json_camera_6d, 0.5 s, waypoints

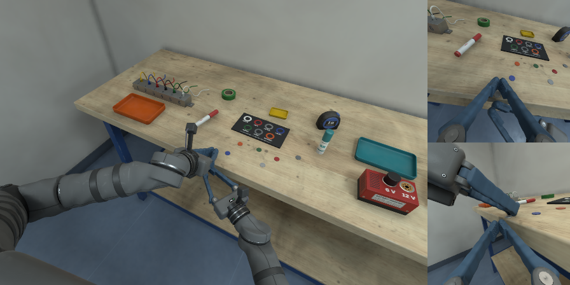R -24 87 740, -54 -67 50, 84 -39 38, 0. L -4 34 741, 41 -12 90, 87 33 -35, 0. Camera 577, 0 -69 -72
{"right": {"position": [-0.024, 0.087, 0.740], "rotation": [0.057, -0.625, -0.779, 0.839, -0.392, 0.377], "gripper": 0.000}, "left": {"position": [-0.004, 0.034, 0.741], "rotation": [0.261, -0.935, -0.241, 0.873, 0.335, -0.355], "gripper": 0.000}}

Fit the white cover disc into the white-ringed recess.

{"right": {"position": [-0.024, 0.087, 0.740], "rotation": [0.057, -0.625, -0.779, 0.839, -0.392, 0.377], "gripper": 0.000}, "left": {"position": [-0.011, 0.042, 0.734], "rotation": [0.261, -0.935, -0.240, 0.873, 0.335, -0.354], "gripper": 0.000}}
